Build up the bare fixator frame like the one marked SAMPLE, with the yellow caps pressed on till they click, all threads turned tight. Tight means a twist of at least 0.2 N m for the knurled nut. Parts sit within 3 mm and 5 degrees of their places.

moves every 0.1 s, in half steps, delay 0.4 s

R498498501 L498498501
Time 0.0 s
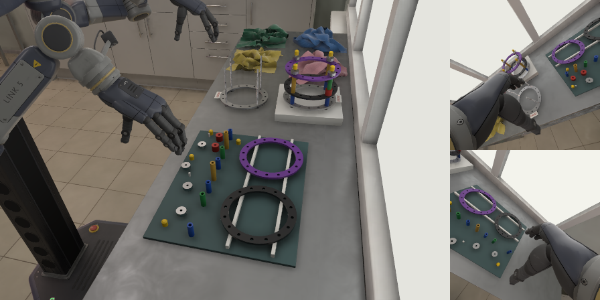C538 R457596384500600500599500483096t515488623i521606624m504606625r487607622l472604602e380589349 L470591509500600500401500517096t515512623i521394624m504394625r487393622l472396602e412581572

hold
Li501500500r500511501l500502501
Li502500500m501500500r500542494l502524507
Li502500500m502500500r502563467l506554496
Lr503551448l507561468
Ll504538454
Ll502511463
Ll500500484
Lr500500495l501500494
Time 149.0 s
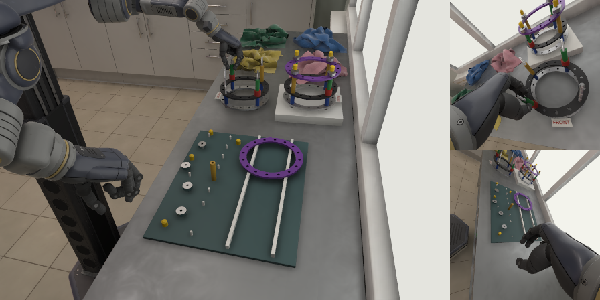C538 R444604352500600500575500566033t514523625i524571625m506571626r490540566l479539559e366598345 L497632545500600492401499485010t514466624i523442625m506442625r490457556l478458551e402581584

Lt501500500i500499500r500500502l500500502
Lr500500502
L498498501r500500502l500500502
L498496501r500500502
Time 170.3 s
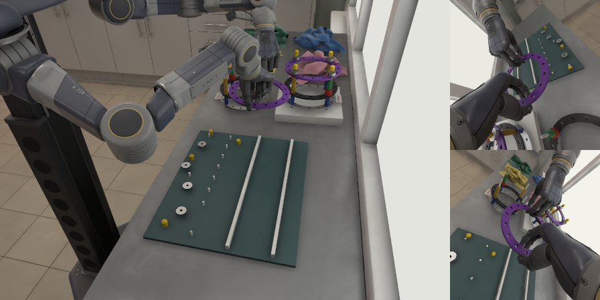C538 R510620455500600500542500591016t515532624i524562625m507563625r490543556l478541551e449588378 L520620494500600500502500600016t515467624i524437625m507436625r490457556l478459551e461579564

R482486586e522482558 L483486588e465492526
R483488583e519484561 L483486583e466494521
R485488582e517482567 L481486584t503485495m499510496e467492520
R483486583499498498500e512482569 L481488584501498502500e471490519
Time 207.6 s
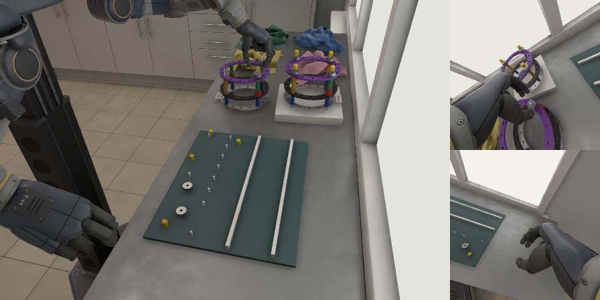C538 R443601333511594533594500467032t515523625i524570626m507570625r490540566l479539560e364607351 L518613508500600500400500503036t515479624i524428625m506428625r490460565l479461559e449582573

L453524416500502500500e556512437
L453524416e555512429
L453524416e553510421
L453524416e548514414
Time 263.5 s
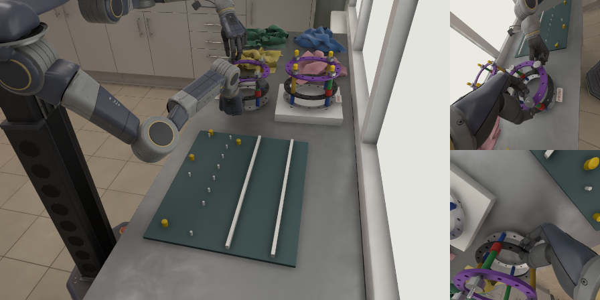C538 R504646508519531593494595470000t515539624i524553626m506553626r490543556l478542551e451612406 L498621545500600500447500585036t515478625i523428626m506428626r490459565l478460558e413576589

Re502498506 L498498496498426501500e517480499
L497498499500426500500
L498498501500420500500
L499498498500412500500
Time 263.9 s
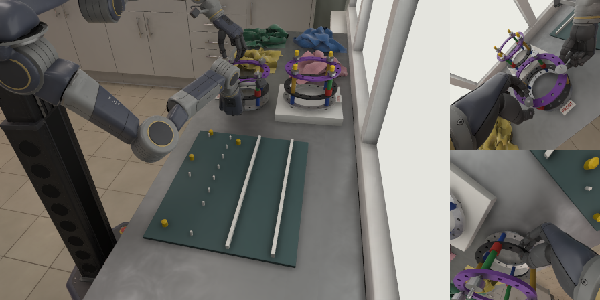C538 R504646508519531593494595470000t515539624i524553626m506553626r490543556l478542551e451612406 L498622545500600501407500536035t516478625i523428626m506428626r490460566l479460559e404568590

L501498497500404500500e599498482
L499500498502398499500
L499500498502394499500e615510458
Re503496503 L497500497501392502500e611488449
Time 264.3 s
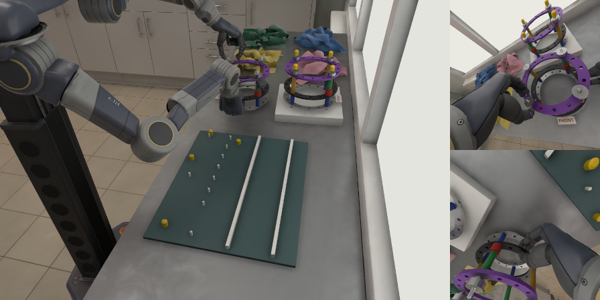C538 R504646508519531593494595470000t515539624i524553626m506553626r490543556l478542551e451612406 L497622545499600500402499480035t516478625i523428626m506428626r490460566l479460559e410565590

R497498497 L497502497499402503500e591454448
L497508499501428502500e563452458
L497512499501458502500e538468471
L495508498500482500500e516484487
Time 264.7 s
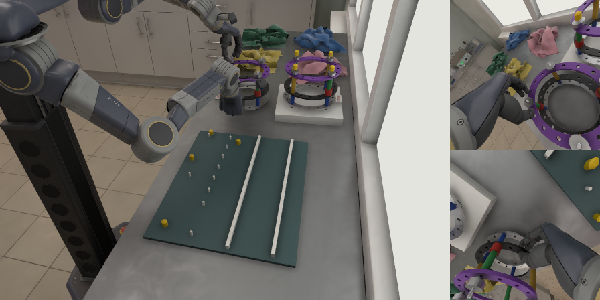C538 R504646508519531593494595470000t515539624i524553626m506553626r490543556l478542551e451613406 L498622545501600500443500418035t516478625i523428626m506428626r490460566l479460559e432567584

hold
hold
L499496498
Lt499494500i500506500m500505500
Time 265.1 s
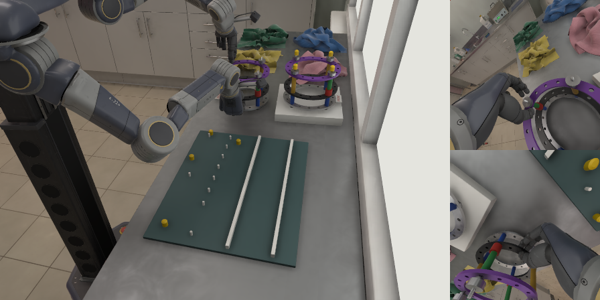C538 R504646508519531593494595470000t515539624i524553626m506553626r490543556l478542551e451612406 L498624545500600500494500400035t516478625i523428626m506428626r490460566l479460559e446558575

hold
Lt500494500i500506500m500506500
Lt500495500i500506500m500506500
Lt500495500i500506500m500506500
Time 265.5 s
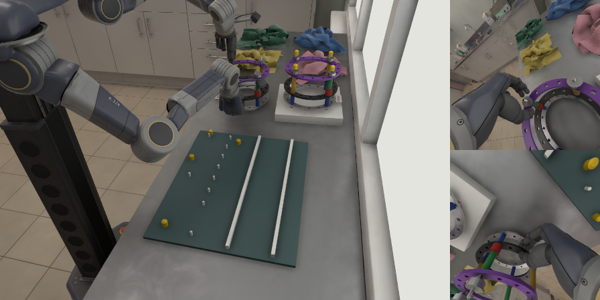C538 R504646508519531593494595470000t515539624i524553626m506553626r490543556l478542551e451612406 L498624545500600500496500400035t516478625i523428626m506428626r490460566l479460559e446558575

Lt500500499i500507500m500503500
Lt500496499i500502499m500502499
Lt501491497i500503498m500504498r500500498l500500499
L498500496500516500500t501491498m500503498r500500497l500500497e496478500
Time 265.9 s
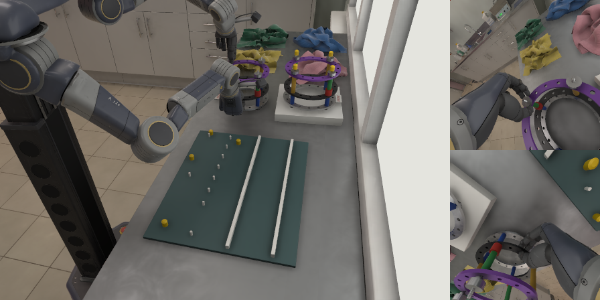C538 R504646508519531593494595470000t515539624i524553626m506553626r490543556l478542551e451612406 L498624545500600500496500400022t515472625i523435626m506435626r490460566l479460559e446558575

L497498499500556500500t500493499m500502499e466454517
L496498500500592500500i499502500m500503499r500500497
L496498500500604500500l500499498
L497498499500606500500t500493498r500499498
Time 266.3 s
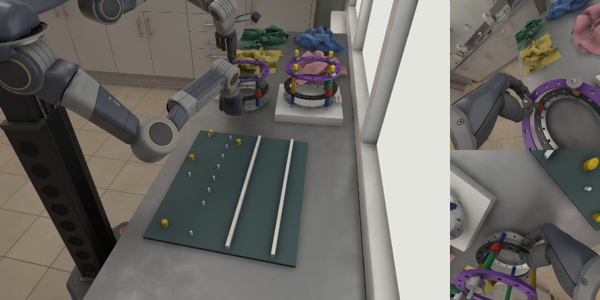C538 R504646508519531593494595470000t515539624i524553626m506553626r490543556l478542551e451612406 L498624545500600500496500400020t515472625i524438626m506436626r490460565l479460559e446558575

L497498499500606500500i500503499m500504499r500499498l500499498e395492538
L497498499501600497500t499492498r500499498e402488526
L497500499499586498500
L498500501499576498500i499503499r500499498l501500499
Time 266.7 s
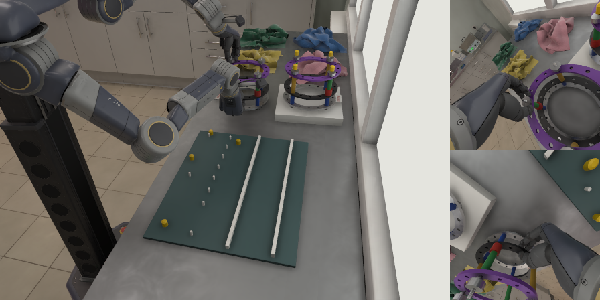C538 R504646508519531593494595470000t515539624i524553626m506553626r490543556l478542551e451612406 L498624545499600499441499419019t516471625i524438626m506436625r490460562l478460556e433551581

L500498500499570498500
L500498500500564500500
Ri497490495 L501498502500558500500e487514505
L501498502499558498500e491538508
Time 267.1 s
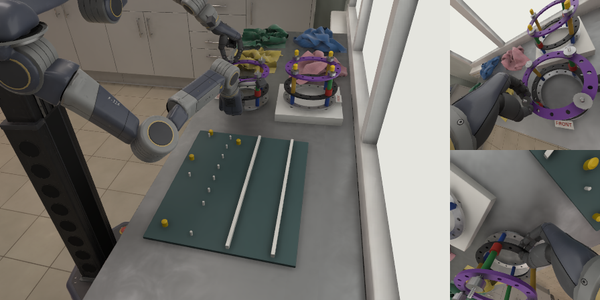C538 R504646508519531593494595470000t515539624i524553626m506553626r490543556l478542551e451612406 L497624545499600500402499480019t516471625i524438625m506436626r490459559l478459554e413548587

L500498500499564498500
L499498498498570501500
L499498498498576501500t497493498e530578505
L499500498498588501500
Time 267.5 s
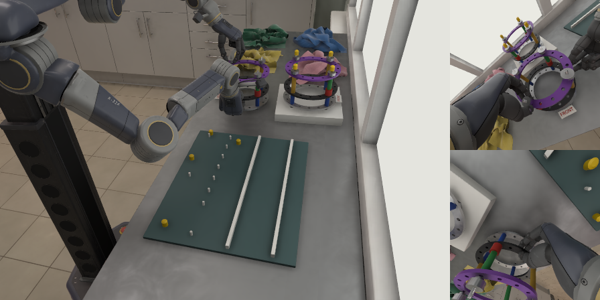C538 R504646508519531593494595470000t515539624i524553625m506553626r490543556l478542551e451612406 L497624545499600501404499529019t516471625i524438625m506436626r490458558l479459553e407548588

L498500496500600500500e579542486
L498498496500606500500
L500498496499606503500e606508468
L500498494499606503500
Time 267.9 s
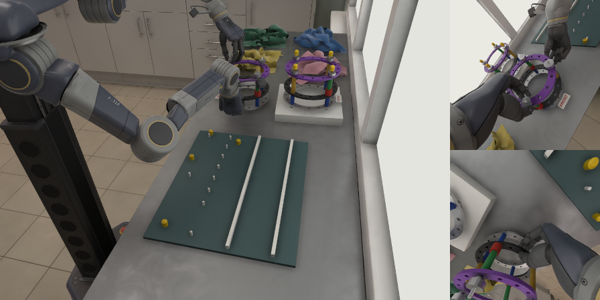C538 R504646508519531593494595470000t515539624i524554625m506553626r490543556l478542551e451612406 L498624545500600501431500572019t516471625i524438625m506436626r490458558l479459553e409563590

L498498494501608502500e605492451
Re503490501 L498498494501608502500
L497498493501602502500
L497498493499566503500e555484461
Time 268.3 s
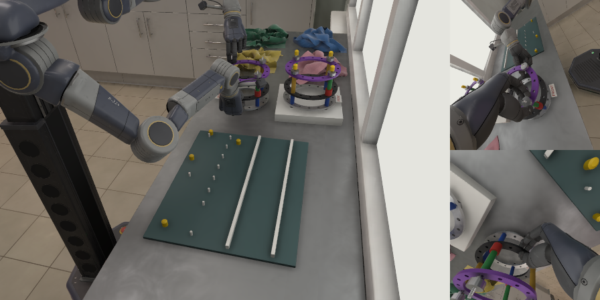C538 R504646508519531593494595470000t515539624i524554625m506553626r490543556l478542551e451613406 L498624546501600500501500600019t515471625i524438625m506436626r490458558l479459553e427569586

L496498495499526503500e523488482
hold
L496498495
hold
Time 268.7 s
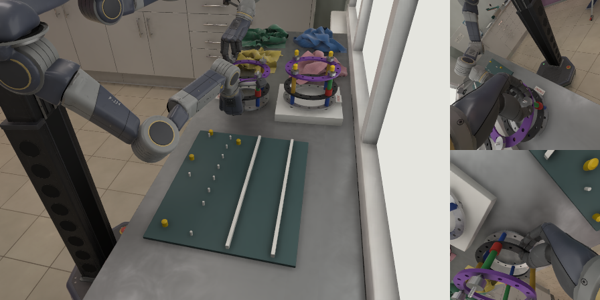C538 R504645508519531593494595470000t515539624i524554625m506553626r490543556l478542551e451612406 L498624546501600500572499570019t515472625i524439625m506437626r490458558l479459553e446567576

Re501498502 Le503514497
Le501524497
Li500502500e505528496
Lt499496499i500501500m500501499e502530495
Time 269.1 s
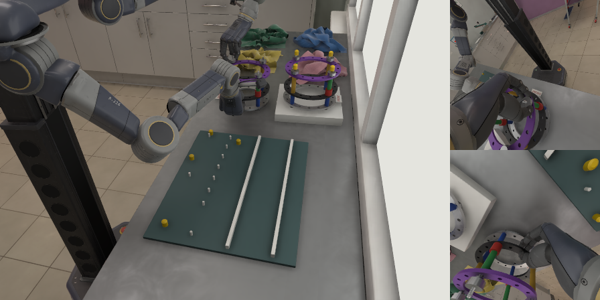C538 R504646507519531593494595470000t515539623i524554625m506553626r490543556l478542551e451612406 L498624545500600500579500561019t515472625i524439625m506437626r490458558l479459553e448565574

L497498497500498500500t500501500i500500499m500499500
L497496497500494500500t500502500i500498500m500499500
L497492497500490500500t500503500i500497500m500497500
L497488497500482500500t500504500i500496500m500496500
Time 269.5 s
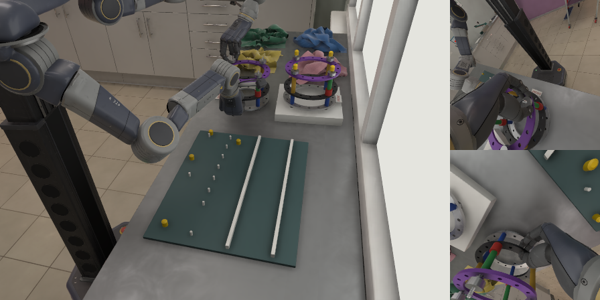C538 R504646507519531593494595470000t515539623i524554625m506553626r490543556l478542551e451612406 L498624545500600500579500561019t515472625i524438625m506437626r490458558l479459553e448569574

L497484497500472500500t500506500i500492500m500493500r500500502l500500502
L497486499500446500500t500504500r500500503l500502503
L497494499500416500500t500502500r499500504
L496498500500398500500r499500503l500502503e417524544
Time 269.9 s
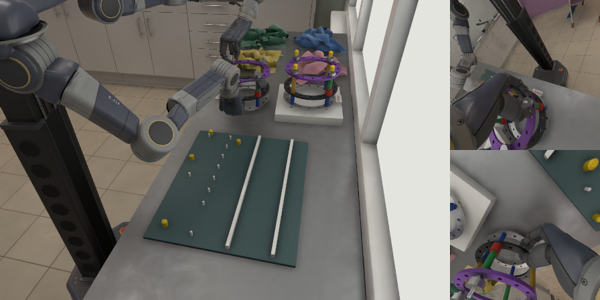C538 R504646507519531593494595470000t515539623i524554625m506553626r490543556l478542551e451612406 L498624545500600499577500564023t515474625i524436625m506435626r490458558l479459553e447571574

L496498500500394500500l500500502
L497498499500392500500r500500502l500500502e402514535
L498498496500392500500
L497498497499396498500l500500502e411494520
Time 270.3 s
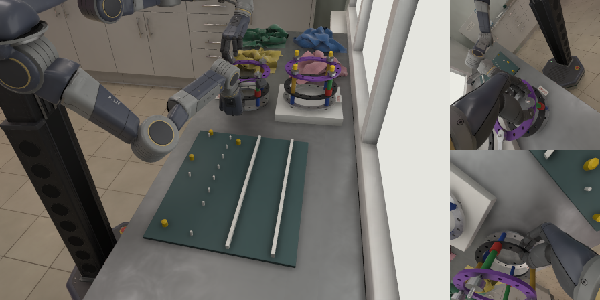C538 R504646508519531593494595470000t515539623i524554625m506553626r490543556l478542551e451612406 L498622545500600500544500590035t515479625i524429625m506428626r490458561l479461556e439574580

L497500497499400498500r500501501
L497498497499406498500e446464510
L497498497499416498500r500501501
L497498497500424500500r500501501l501500500
